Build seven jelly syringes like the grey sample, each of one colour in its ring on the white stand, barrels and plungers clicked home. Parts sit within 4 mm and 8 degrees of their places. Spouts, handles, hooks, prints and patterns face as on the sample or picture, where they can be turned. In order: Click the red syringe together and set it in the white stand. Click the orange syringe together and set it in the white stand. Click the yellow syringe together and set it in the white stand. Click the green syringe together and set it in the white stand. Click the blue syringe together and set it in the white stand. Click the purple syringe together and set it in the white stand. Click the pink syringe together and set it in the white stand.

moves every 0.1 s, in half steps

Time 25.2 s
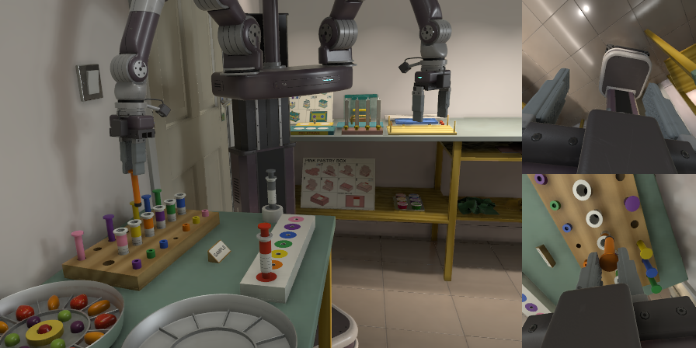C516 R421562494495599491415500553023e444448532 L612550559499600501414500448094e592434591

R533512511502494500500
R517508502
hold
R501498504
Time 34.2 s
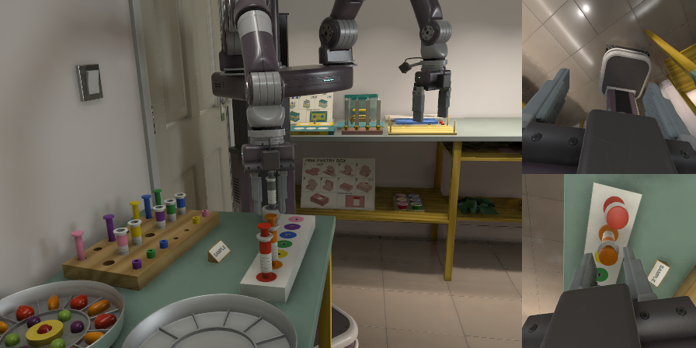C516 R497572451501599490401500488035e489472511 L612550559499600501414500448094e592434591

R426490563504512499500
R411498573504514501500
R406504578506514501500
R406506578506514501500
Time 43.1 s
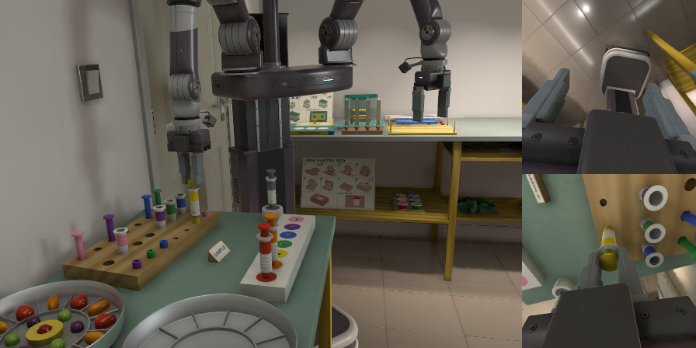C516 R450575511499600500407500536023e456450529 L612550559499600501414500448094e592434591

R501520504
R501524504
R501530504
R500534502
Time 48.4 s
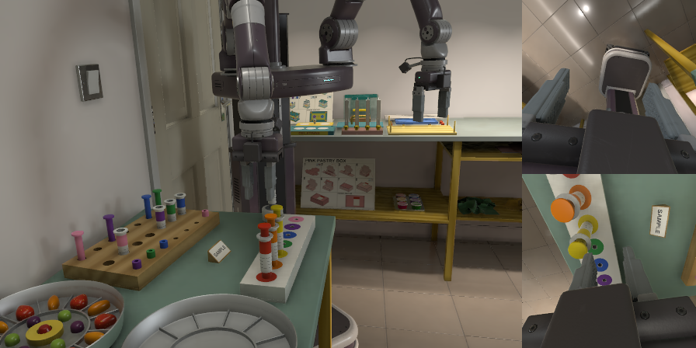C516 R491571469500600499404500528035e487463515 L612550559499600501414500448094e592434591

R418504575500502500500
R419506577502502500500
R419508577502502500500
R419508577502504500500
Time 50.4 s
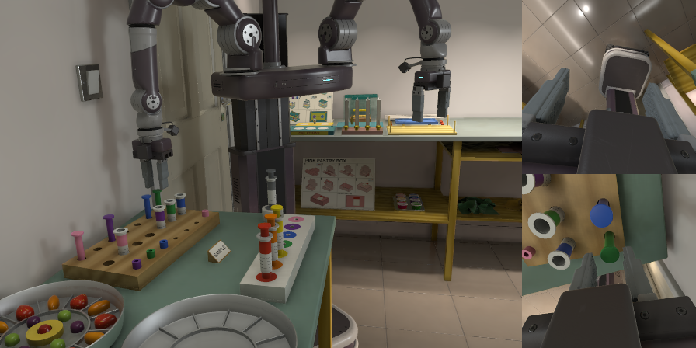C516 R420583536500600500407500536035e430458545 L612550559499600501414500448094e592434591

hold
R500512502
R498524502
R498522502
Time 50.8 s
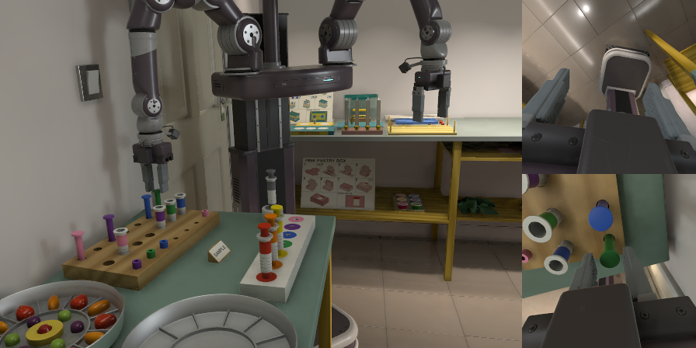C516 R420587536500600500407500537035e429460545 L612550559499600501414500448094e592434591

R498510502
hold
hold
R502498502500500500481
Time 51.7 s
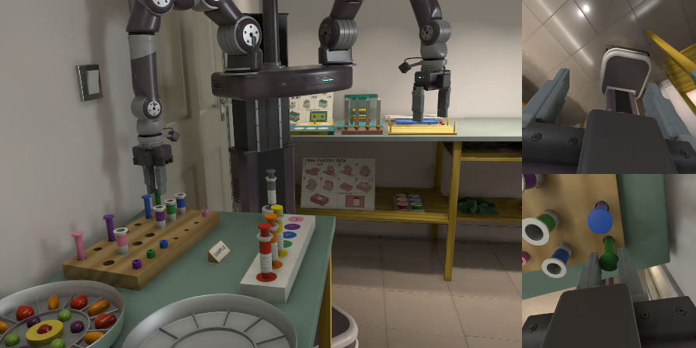C516 R420587535500600501407500536023e429462544 L612550559499600501414500448094e592434591

R502438500
R512430489
R523436474
R525432456
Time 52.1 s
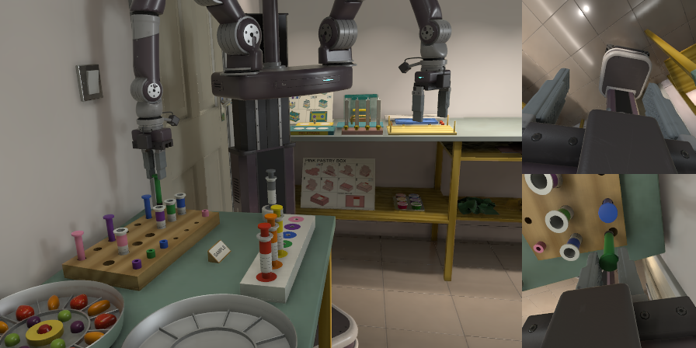C516 R422575533500600500407500537023e434450545 L612550559499600501414500448094e592434591

R522426440
R529438436
R539464442
R539488461
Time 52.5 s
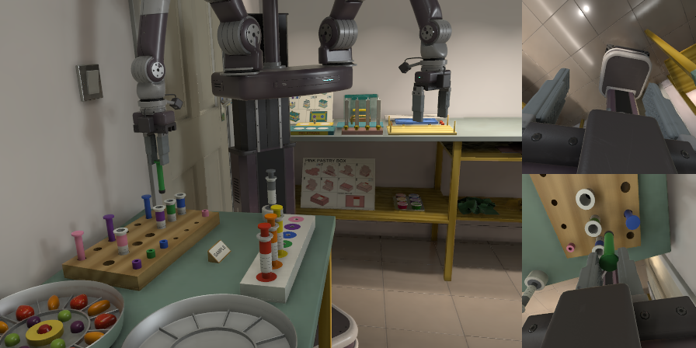C516 R429563520500600501407500536023e444442542 L612550559499600501414500448094e592434591

R530502479
R517506494
R506502501
hold
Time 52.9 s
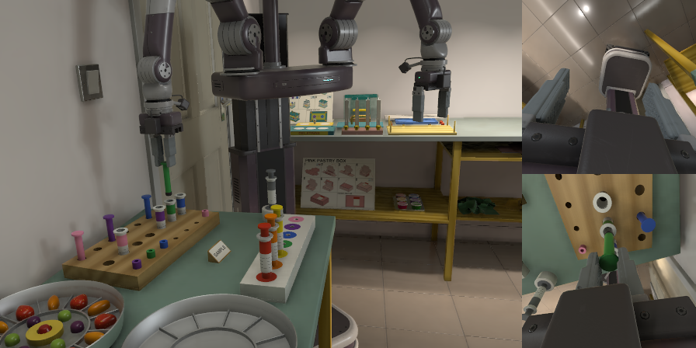C516 R433564517500600500407500536023e447442540 L612550559499600501414500448094e592434591

hold
R502510502
R504524501
R502540502
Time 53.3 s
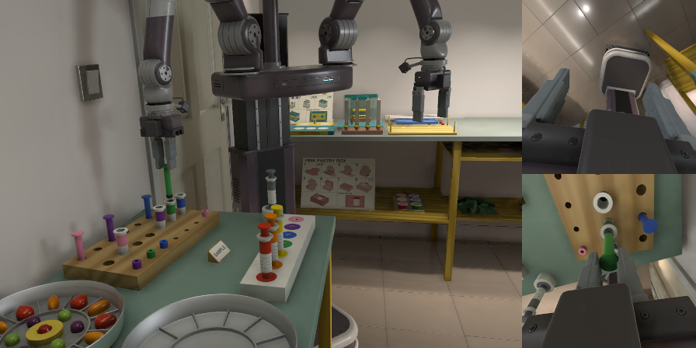C516 R433566517501600501407500536023e446444538 L612550559499600501414500448094e592434591

R500554502
R500570502498500500500
R500578502
R500564502
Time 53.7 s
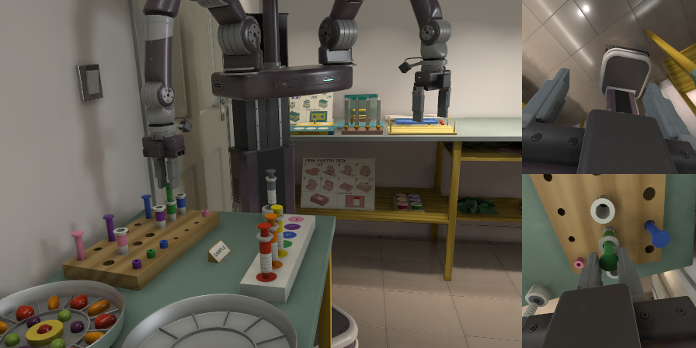C516 R433580517501600501407500536023e443456534 L612550559499600501414500448094e592434591

R500546502
R500528502
R501528506
R501530506
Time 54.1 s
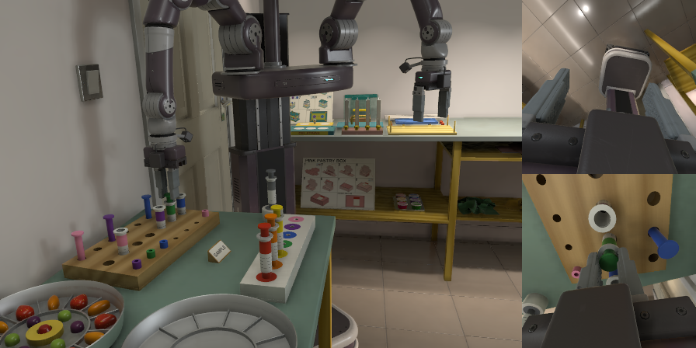C516 R433585517499600499407500536023e442461532 L612550560499600500414499448094e592434591

hold
hold
hold
R504506507
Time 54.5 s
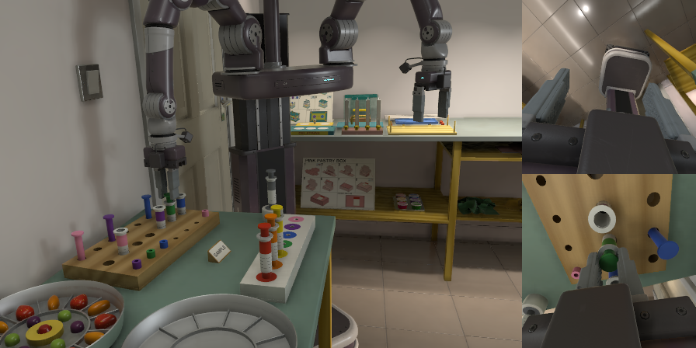C516 R433585517499600499407500536023e442461532 L612550560499600500414500448094e592434591

R504484507
R501458504
R502438500
R518446490
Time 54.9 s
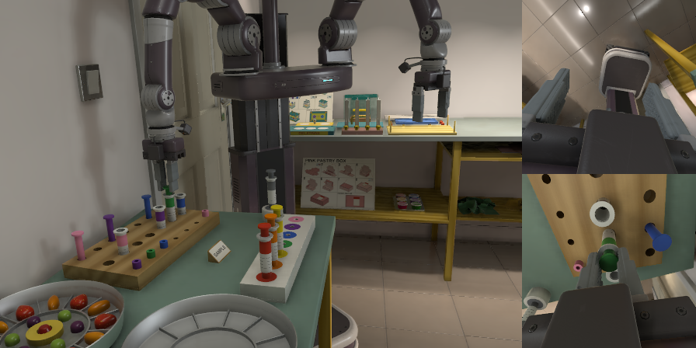C516 R433578517500600500407500536023e443454534 L612550559500600501414500448094e592434591

R533462472
R532474442
R523482417
R509486408
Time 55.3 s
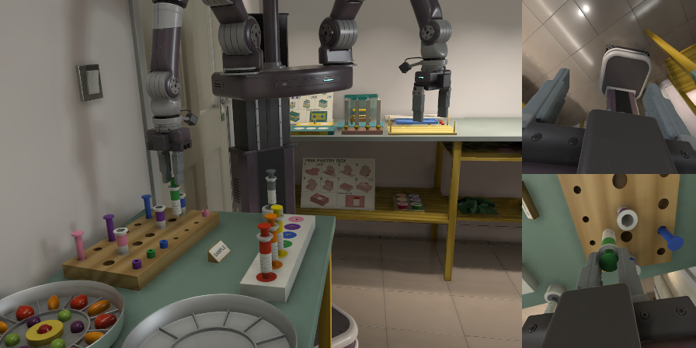C516 R439572506500600500407500537023e450451531 L612550559499600501414500448094e592434591

R494488405
R481488406498500500500
R474488409
R470490410
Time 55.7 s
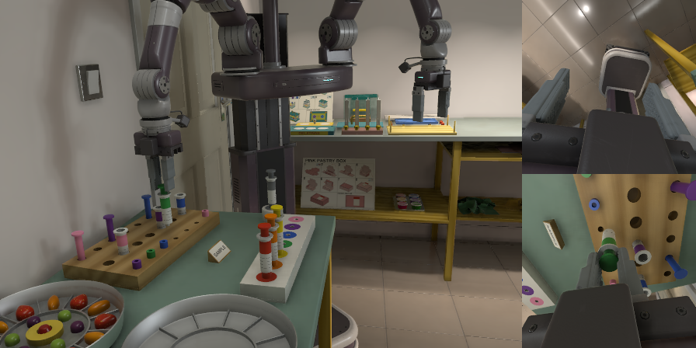C516 R437570486501600501407500536023e452457524 L612550559499600501414500448094e592434591

R471494412
R476496417
R482500428497500503500
R495502450
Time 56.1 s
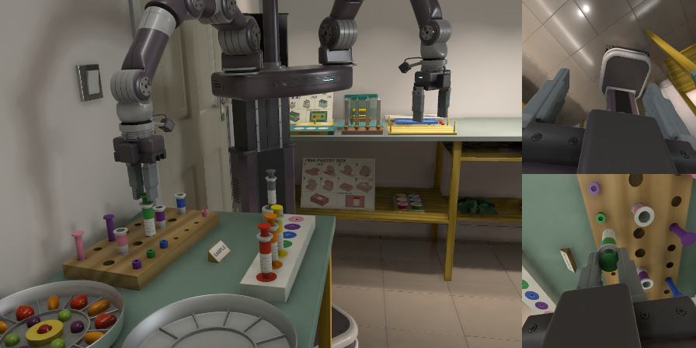C516 R432569468500600500407500536023e451468518 L612550559499600501414500448094e592434591

R508504472
R508502490
hold
hold
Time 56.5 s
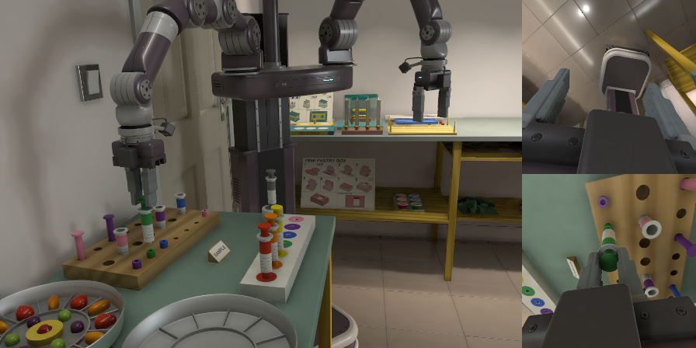C516 R433570464500600499407500536023e452471517 L612550559499600501414500448094e592434591

hold
hold
R502510502
R502522502
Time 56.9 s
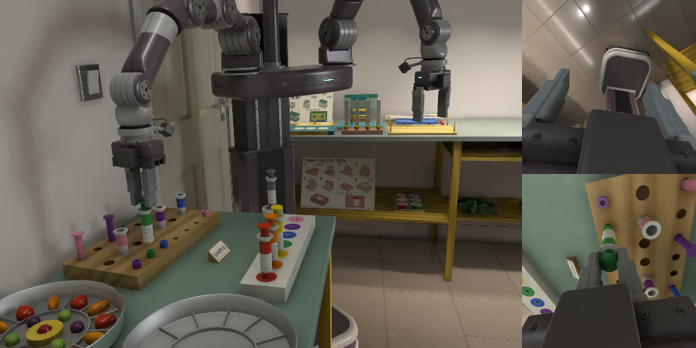C516 R433571464500600499407500536023e452472517 L612550559499600501414500448094e592434591

R502526502
R503524503
R503522505
R504530507
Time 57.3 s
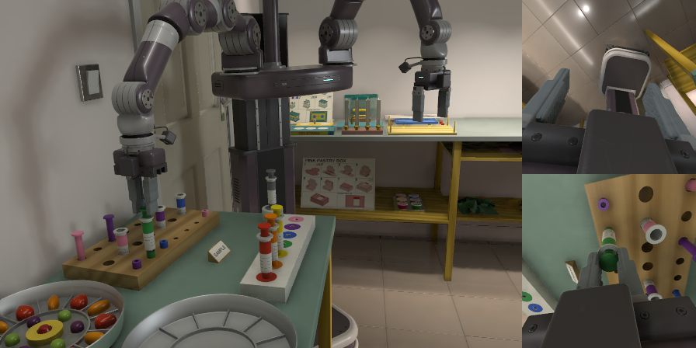C516 R433575464499600499407500536023e452475516 L612550560499600501414500448094e592434591

R504540509
R504546509
R505546511
hold
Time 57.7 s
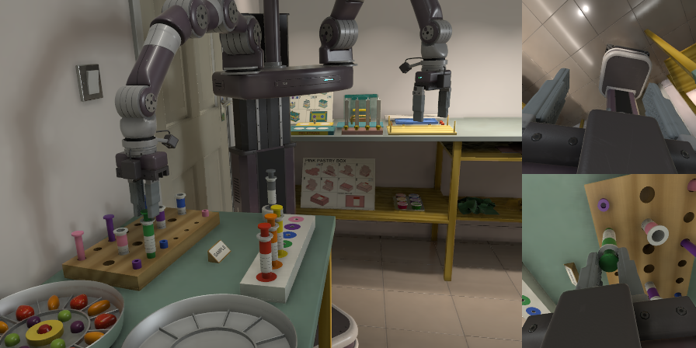C516 R434577464498600497407500536023e452477516 L612550560499600500414499448094e592434591

R502538510
hold
R502534510
R501512506
R498486502
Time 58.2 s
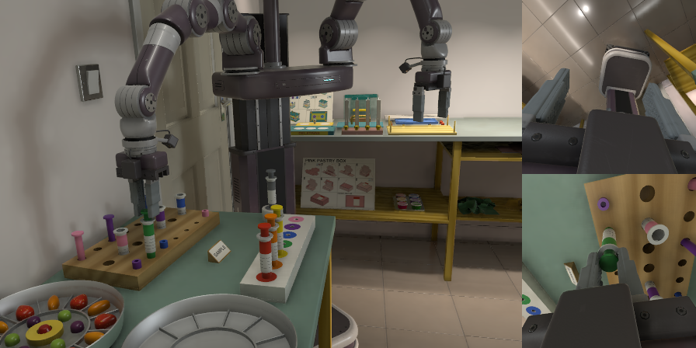C516 R434577464499600498407500536023e452477516 L612550560499600501414500448094e592434591

R498462500
R502440502
R526444509
R552460513500498500500
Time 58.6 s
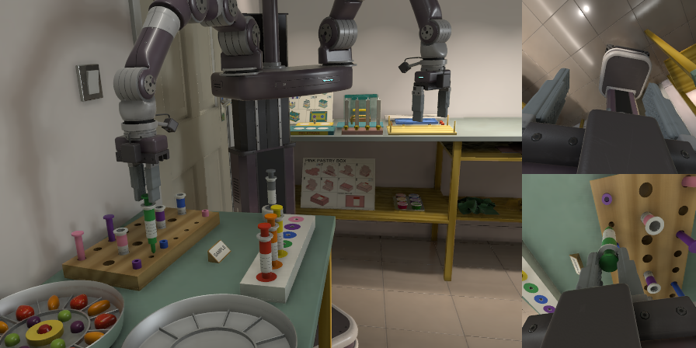C516 R437567464500600499407500536023e453468517 L612550559500600501414500448094e592434591

R579478515
R596488516502496500500
R602492517
R604492518500496498500
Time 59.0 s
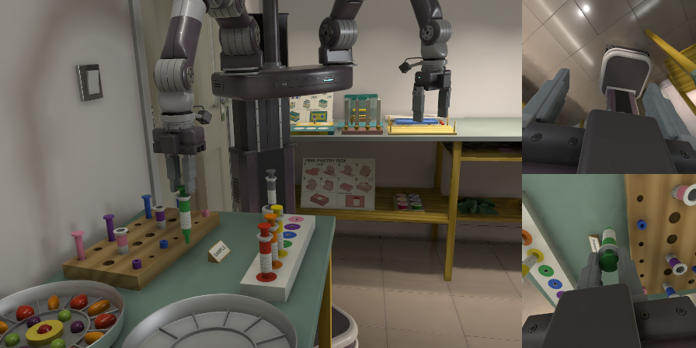C516 R456565468499600500406499534023e464460517 L612550559499600501414500448094e592434591

R605494520500496498500
R605496520500496498500
R606496518502496498500
R606498516502496500500
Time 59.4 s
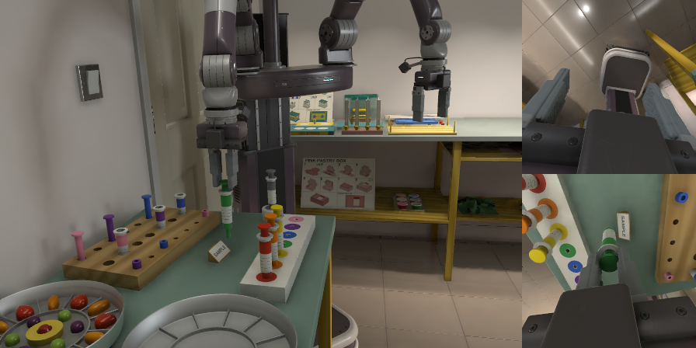C516 R478564471500600500405500531023e476456518 L612550559499600501414500448094e592434591

R606500516500496500500
R603502514500496498500
R596504510500496498500
R583506506
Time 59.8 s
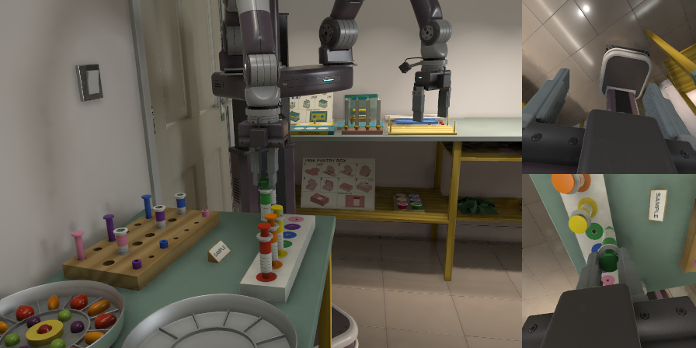C516 R498565474499600500404499528023e489455519 L612550559499600501414500448094e592434591

R560506501500498498500
R536506498500498498500
R516504499
R506500501
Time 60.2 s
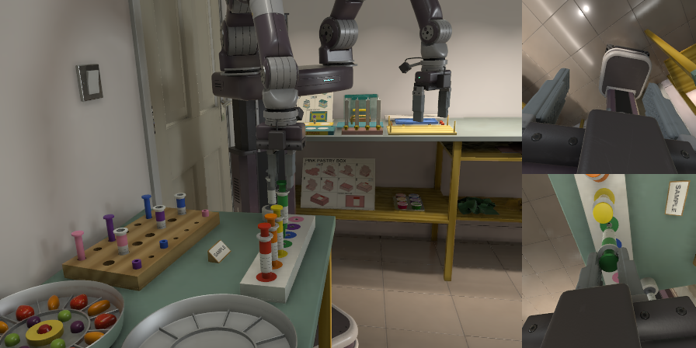C516 R505567473500600500404500527023e494458519 L612550559499600501414500448094e592434591

hold
hold
R498508502
R497522503
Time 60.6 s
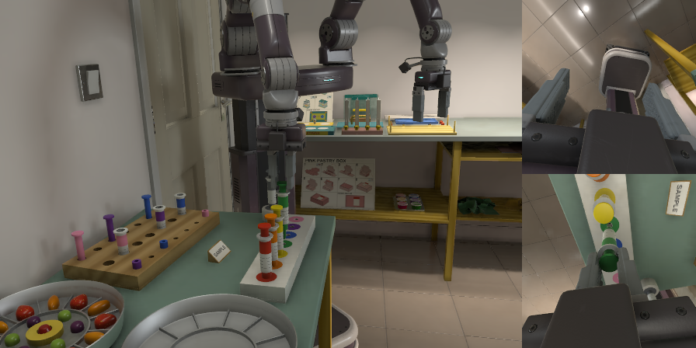C516 R505567474500600500404500527023e495458519 L612550559499600501414500448094e592434591

R497534505
R499538504
R498532502
R500522502
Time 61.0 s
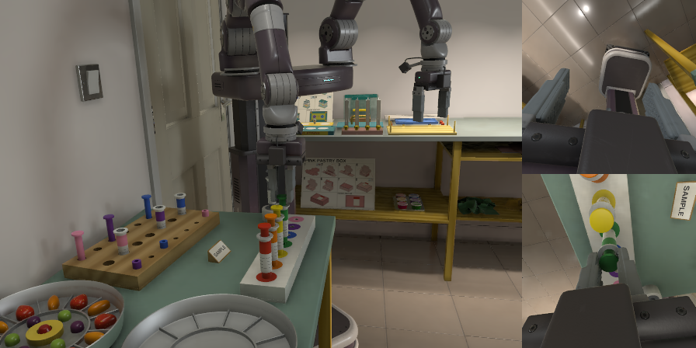C516 R505575474500600500404500527023e495464517 L612550559499600501414500448094e592434591

R501510504
hold
hold
hold
R498498502500500500512
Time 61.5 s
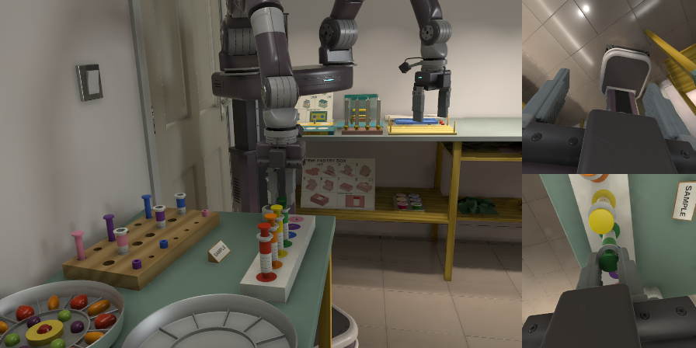C516 R505576474500600500404500527023e495465517 L612550559499600501414500448094e592434591

hold
hold
hold
R500490502
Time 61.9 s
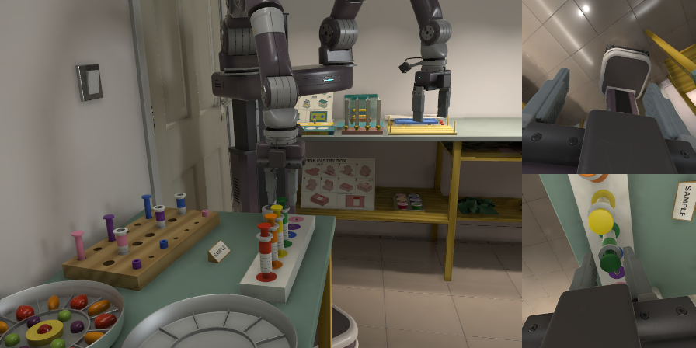C516 R505576474500600500404500527035e495465517 L612550559499600501414500448094e592434591

R500476502
R486468509
R458470524
R432480537500502500500
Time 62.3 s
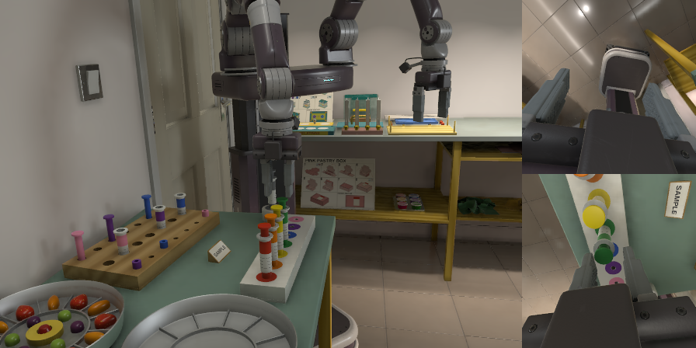C516 R502571476500600500404500527035e492459518 L612550559499600501414500448094e592434591

R412492548500504500500
R404500556
R402504558502502500500
R403506560502504500500
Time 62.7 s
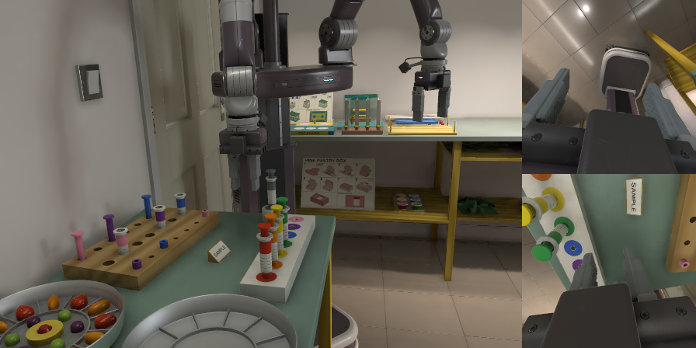C516 R482571486500600500404501529035e480454521 L612550559499600501414500448094e592434591

R401508561
R403508560
R403510562500502502500
R403510562500504502500
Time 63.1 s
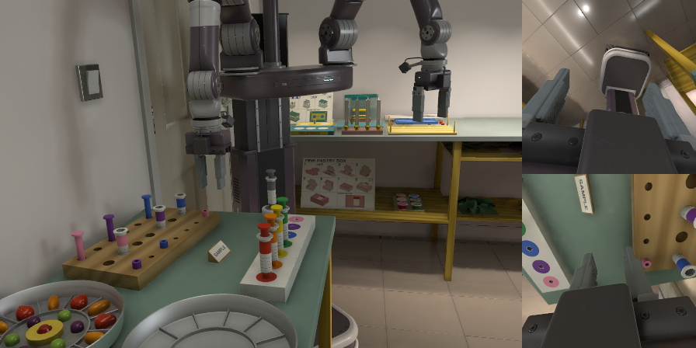C516 R462573498501600500405501531035e466452525 L612550559499600501414500448094e592434591

R403512560
R403514562500504502500
R403514562
R405516562500502500500
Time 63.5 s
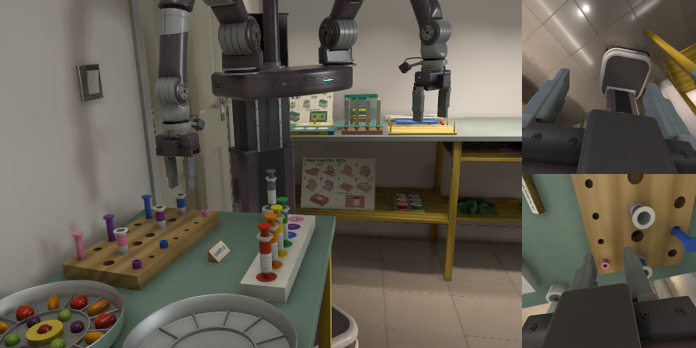C516 R441576509500600500406500534035e450453531 L612550559499600501414500448094e592434591

R405518562500502500500
R408520557500504502500
R417522551
R435520539500502502500
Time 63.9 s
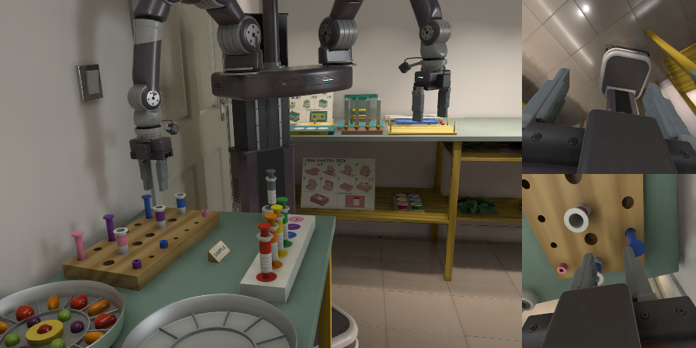C516 R423580520501600500406501535035e436457538 L612550559499600501414500448094e592434591

R455518526500502502500
R475512516
hold
hold
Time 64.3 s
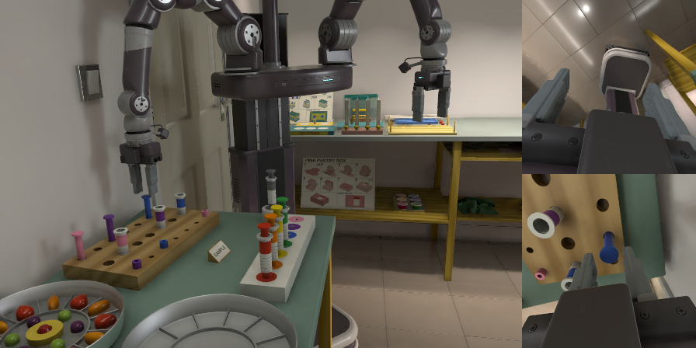C516 R416583524500600500407500536035e431460541 L612550559499600501414500448094e592434591

hold
R500512502
R500524502
R500522500
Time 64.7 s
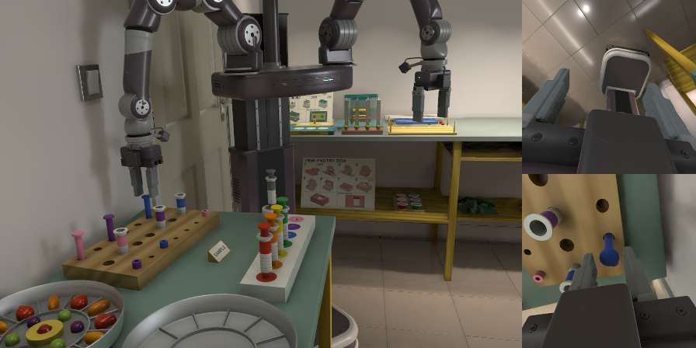C516 R416586524500600500407500536035e431463540 L612550559499600501414500448094e592434591

R500510502
hold
hold
hold
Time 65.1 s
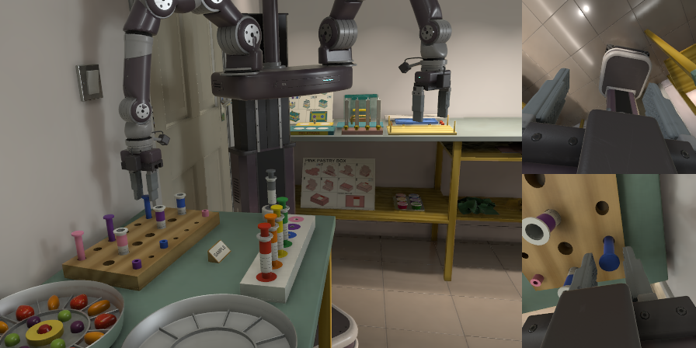C516 R416587524500600500407500536035e431464540 L612550559499600501414500448094e592434591

R500498502500500500481
hold
hold
hold
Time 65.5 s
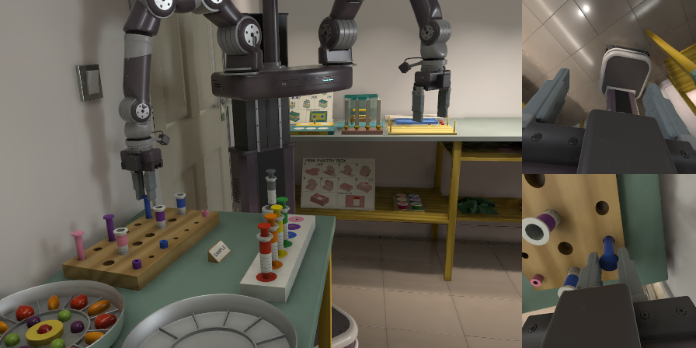C516 R416587524500600500407500536023e431464540 L612550559499600501414500448094e592434591

R500492502
R500466502
R503438503
R519430504
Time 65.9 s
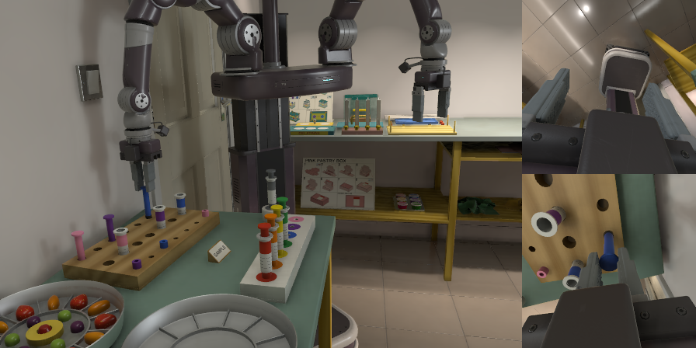C516 R416579524500600500407500536023e432458541 L612550559499600501414500448094e592434591

R537436508
R550432522
R558426532e539424520 Le500502500
R568440532
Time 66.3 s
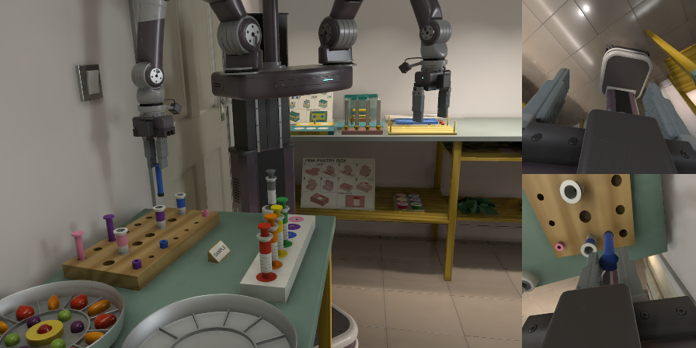C516 R425567527499600500407499536023e440444545 L612550559499600501414500448094e592434591

R570464521
R557490508
R536502498502502498500
R518506496
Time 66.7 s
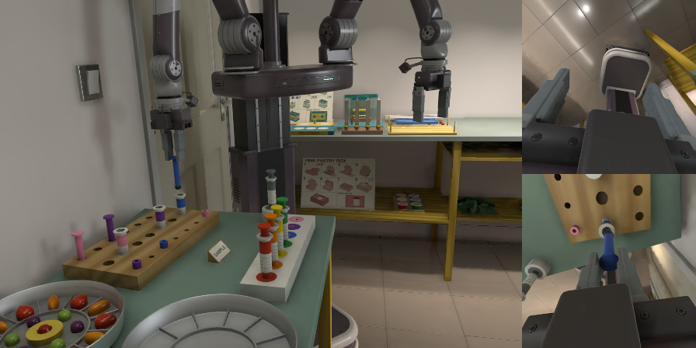C516 R437563529500600501407500537023e447439544 L612550559499600501414500448094e592434591

hold
hold
R501498504
hold
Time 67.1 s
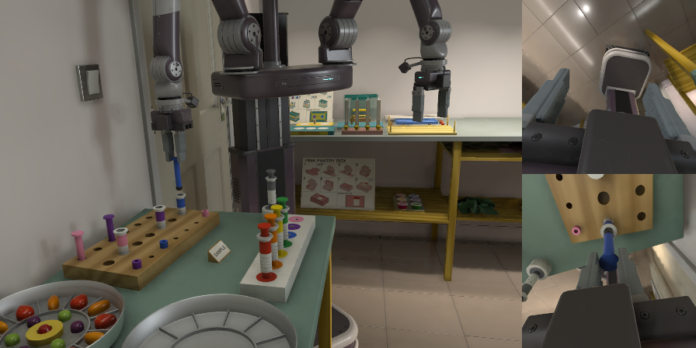C516 R437564529500600501407500537023e447439544 L612550559499600501414500448094e592434591

hold
R501510504
R501524506
R501540504
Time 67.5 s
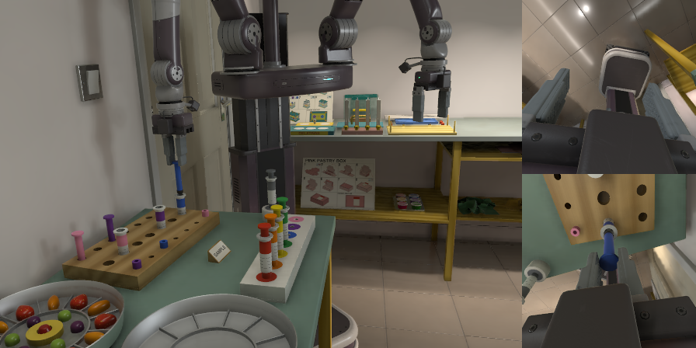C516 R437567529500600501407500537023e446441542 L612550559499600501414500448094e592434591

R501554504
R500570502e474564465 Le500502500
R500578502e471574461
R500564500e479562472
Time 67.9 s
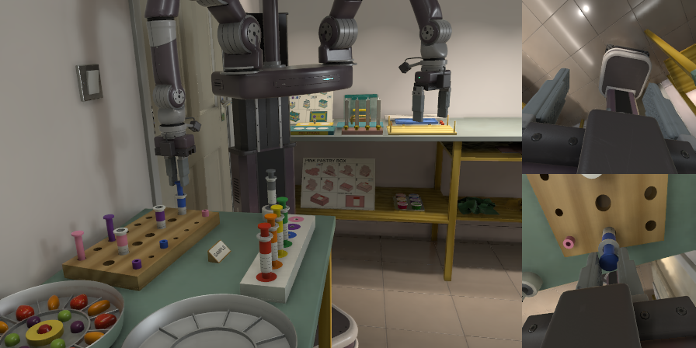C516 R437582529501600501407500537023e441454536 L612550559499600501414500448094e592434591

R500544500
R500528500
R501528504
hold
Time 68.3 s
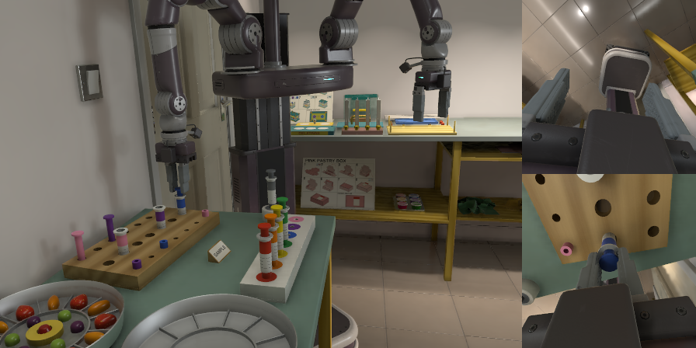C516 R437585529499600500407500537023e440459534 L612550560499600500414499448094e592434591

hold
hold
hold
R501508506
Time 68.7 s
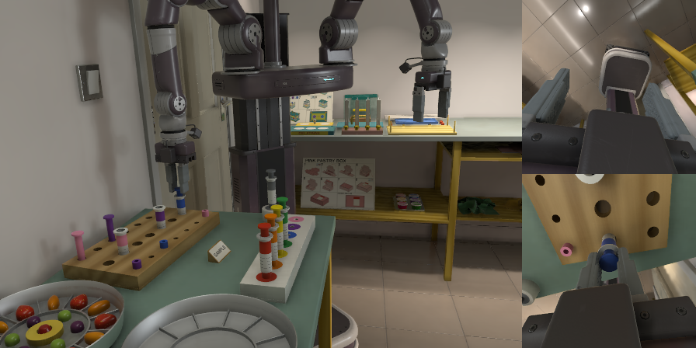C516 R437585529499600500407500537023e440459534 L612550560499600500414500448094e592434591

R504486507e511486514 Le500500500
R501460504e521462528
R502438500e522446528
R515442484
